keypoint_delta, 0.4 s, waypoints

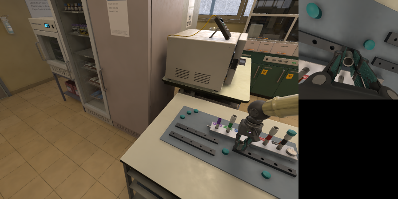R 484 609 478, 1 100 1, -87 1 50, 22. Base. Camera 672, 0 56 83, 100 0 0

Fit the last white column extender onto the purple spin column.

R500472500492500505507500496 B500500500
